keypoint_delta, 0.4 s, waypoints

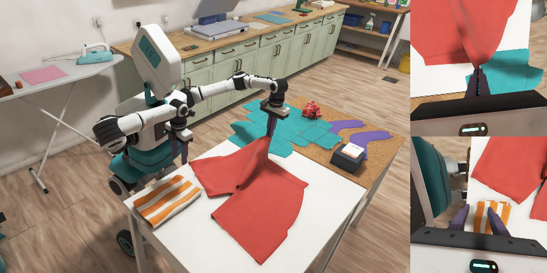R -88 828 973, 0 100 1, 69 0 -73, 55. L 343 803 1142, 1 100 0, -71 0 71, 3. Base. Camera 1099, 2 59 81, 100 -3 0

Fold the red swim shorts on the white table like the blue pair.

R533519550511499502488499494 L501500501502500496496500502 B500500500
